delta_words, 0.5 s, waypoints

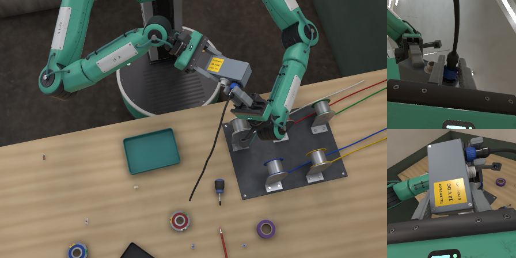R 94 1100 604, 85 36 -38, -42 5 -90, 60. L 127 1078 525, -64 -73 26, 64 -69 -34, 24. Base. Camera 1519, 2 93 36, 100 -2 0

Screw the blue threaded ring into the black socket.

R left 1 up 1 near 1 tipnear 1 tipright 1 close 10 L left 1 tipaway 7 ccw 1 tipleft 16 close 9 B500500500
